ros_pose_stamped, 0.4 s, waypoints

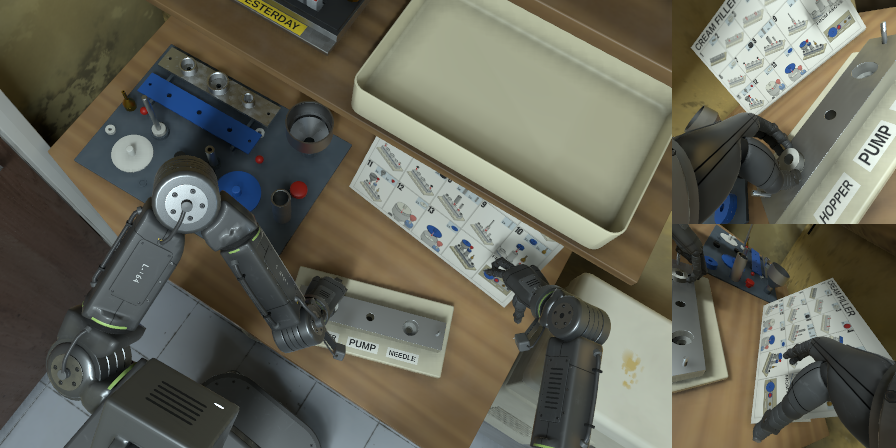R 602 -259 171, 0 0 -100, 50 87 0, 81, tips 13 -11 103, 20 89 104, 5 90 105, -8 33 56, -18 32 51. L 410 -9 71, 0 0 -100, -99 -13 0, 27, tips 13 -20 104, 20 -59 105, 5 -59 104, -9 -36 47, -18 -35 43. Base. Camera 182 -125 1251, 29 17 -94, 60 -80 5
right_pose: {position: {x: 0.6022, y: -0.2595, z: 0.1712}, orientation: {x: -0.257, y: -0.966, z: -0.002, w: 0.001}}
right_gripper: {position: 0.0806}
right_thumb: {thumb_x: 0.0126, thumb_y: -0.0106, thumb_z: 0.1032}
right_index: {index_x: 0.0199, index_y: 0.0889, index_z: 0.1043}
right_middle: {middle_x: 0.0053, middle_y: 0.0896, middle_z: 0.1053}
right_ring: {ring_x: -0.0085, ring_y: 0.0335, ring_z: 0.0556}
right_little: {little_x: -0.0176, little_y: 0.0325, little_z: 0.0506}
left_pose: {position: {x: 0.4100, y: -0.0093, z: 0.0707}, orientation: {x: -0.753, y: 0.659, z: -0.001, w: 0.000}}
left_gripper: {position: 0.0265}
left_thumb: {thumb_x: 0.0129, thumb_y: -0.0197, thumb_z: 0.1042}
left_index: {index_x: 0.0201, index_y: -0.0590, index_z: 0.1054}
left_middle: {middle_x: 0.0049, middle_y: -0.0586, middle_z: 0.1043}
left_ring: {ring_x: -0.0086, ring_y: -0.0357, ring_z: 0.0470}
left_little: {little_x: -0.0181, little_y: -0.0347, little_z: 0.0427}
base: {forward: 0.0000, left: 0.0000, turn_left: 0.000}

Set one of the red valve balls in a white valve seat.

right_pose: {position: {x: 0.6020, y: -0.2598, z: 0.1712}, orientation: {x: -0.257, y: -0.966, z: -0.002, w: 0.001}}
right_thumb: {thumb_x: 0.0125, thumb_y: -0.0103, thumb_z: 0.1033}
right_middle: {middle_x: 0.0048, middle_y: 0.0896, middle_z: 0.1053}
right_ring: {ring_x: -0.0085, ring_y: 0.0334, ring_z: 0.0555}
right_little: {little_x: -0.0173, little_y: 0.0325, little_z: 0.0506}
left_pose: {position: {x: 0.4200, y: 0.0093, z: 0.0982}, orientation: {x: -0.737, y: 0.676, z: 0.004, w: 0.006}}
left_gripper: {position: 0.0357}
left_thumb: {thumb_x: 0.0128, thumb_y: -0.0147, thumb_z: 0.1041}
left_index: {index_x: 0.0202, index_y: -0.0642, index_z: 0.1053}
left_middle: {middle_x: 0.0049, middle_y: -0.0639, middle_z: 0.1043}
left_ring: {ring_x: -0.0086, ring_y: -0.0341, ring_z: 0.0506}
left_little: {little_x: -0.0182, little_y: -0.0332, little_z: 0.0458}
